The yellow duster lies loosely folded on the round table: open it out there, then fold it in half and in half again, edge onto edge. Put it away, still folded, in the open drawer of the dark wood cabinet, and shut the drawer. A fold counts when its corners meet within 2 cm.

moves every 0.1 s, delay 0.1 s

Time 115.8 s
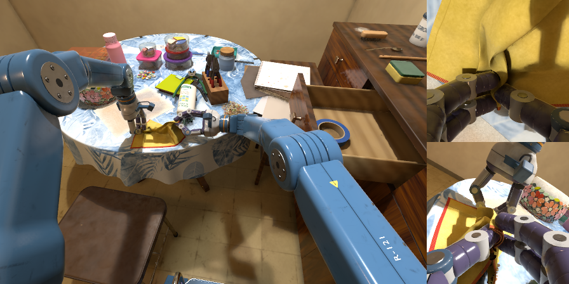C548 R470618382402511518509445583000t500494647i512505648m488506648e538569300 L429635389500600504493504400000t500506642i512493644m488492644e431539310 E509547

hold
hold
hold
hold
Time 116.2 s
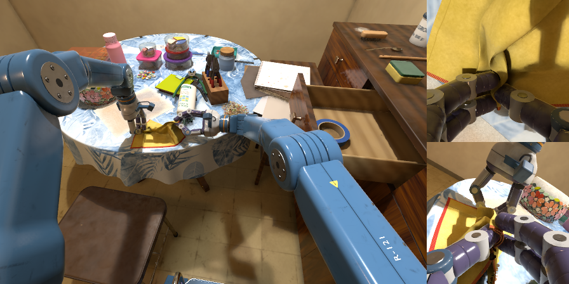C548 R470618382402511518509445583000t500494647i512505648m488506648e538569300 L429635389500600504493504400000t500506642i512493644m488492644e431539310 E509547

hold
hold
hold
hold
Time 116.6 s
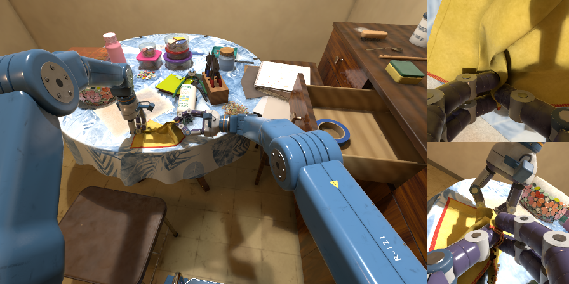C548 R470618382402511518509445583000t500494647i512505648m488506648e538569300 L429635389500600504493504400000t500506642i512493644m488492644e431539310 E509547

hold
hold
hold
R499496494 L496492496
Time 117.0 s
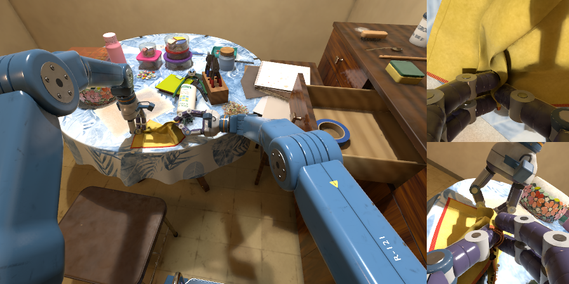C548 R470618382402511518509445583000t500494647i512505648m488506648e538569300 L429635389500600504493504400000t500506642i512493644m488492644e431539310 E509547

R500495494 L493484496498499500500
R500494493 L492477496498499500500i500508497
R500492493 L493476495498500501500m500506498
R500492493500500501500 L493476494499499501500
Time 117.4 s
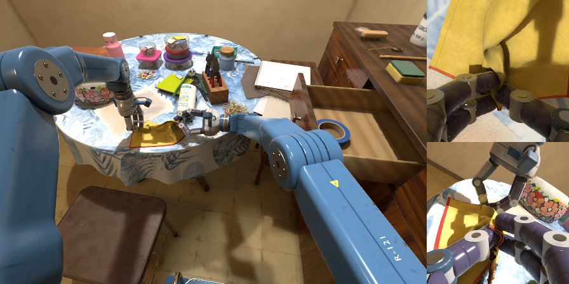C548 R470617382402511518509445583000t500494647i512505648m488506648e538568299 L427629388500600502494502400000t500506642i512493645m488493644e429537308 E509547

R500492494499500502500 L492475493t500492497
R500492494 L491475492499498500500
R501491494499499502500 L491474492
R501491494499500502500 L491474492500498500500i500509497m500507497
